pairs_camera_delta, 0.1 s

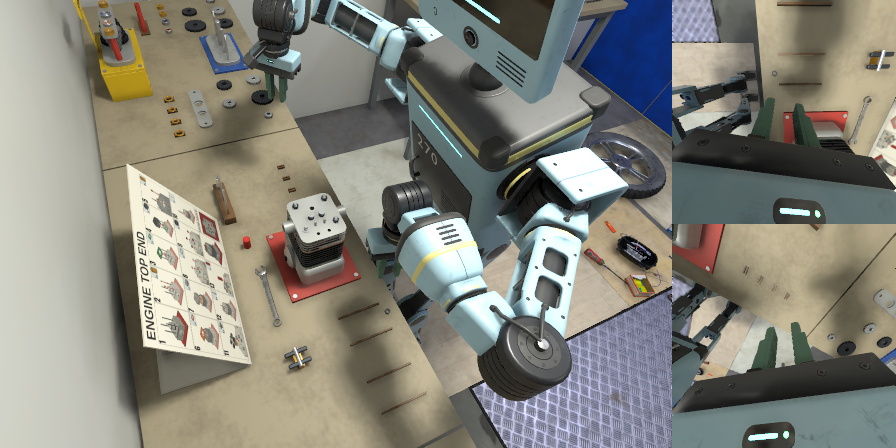R -150 -329 1016, -8 59 80, -93 -34 16, 21. L 114 102 869, -6 69 72, -98 9 -18, 27. Base. Camera 920, 8 -59 -81

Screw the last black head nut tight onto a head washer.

R: position x=+0 y=+0 z=+0 | L: position x=+13 y=+33 z=+15 rotation rx=+0.2 ry=-13.4 rz=-20.0 | base forward=+0 left=+0 turn_left=+0.0
